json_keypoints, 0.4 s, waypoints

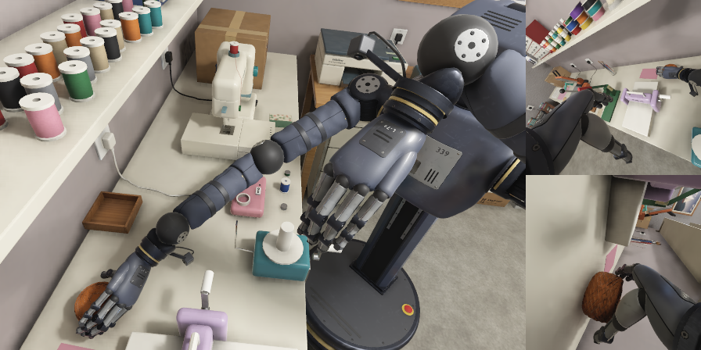R 861 -276 807, 73 -47 -50, 55 84 0, 96, tips 15 -18 120, 21 112 121, 4 112 122, -13 113 118, -28 109 99. L 568 30 1198, 0 0 -100, -100 0 0, 96, tips 15 12 123, 21 -106 124, 4 -106 125, -13 -107 122, -28 -104 102. Camera 848 154 1506, -53 -51 -68, -75 66 9
{"right": {"points": [773.6, -218.8, 866.5, 829.1, -324.3, 806.8, 892.4, -227.0, 806.6], "thumb": [14.9, -18.1, 119.9], "index": [20.9, 111.6, 120.9], "middle": [3.9, 111.8, 122.4], "ring": [-12.6, 112.7, 118.3], "little": [-28.0, 108.9, 99.1]}, "left": {"points": [568.1, 29.9, 1318.4, 510.0, 29.9, 1198.4, 626.0, 29.9, 1198.3], "thumb": [15.1, 12.0, 123.1], "index": [21.1, -105.7, 124.2], "middle": [4.0, -106.2, 125.3], "ring": [-12.5, -106.9, 121.5], "little": [-28.1, -104.4, 102.2]}}

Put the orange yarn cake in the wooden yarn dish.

{"right": {"points": [773.8, -218.8, 866.2, 832.2, -319.9, 806.5, 889.7, -231.5, 806.3], "thumb": [14.9, -7.2, 123.2], "index": [20.8, 98.6, 125.3], "middle": [3.9, 92.4, 125.4], "ring": [-12.6, 93.2, 121.5], "little": [-28.0, 92.6, 107.6]}, "left": {"points": [568.3, 29.7, 1318.2, 510.2, 29.7, 1198.3, 626.2, 29.7, 1198.2]}}
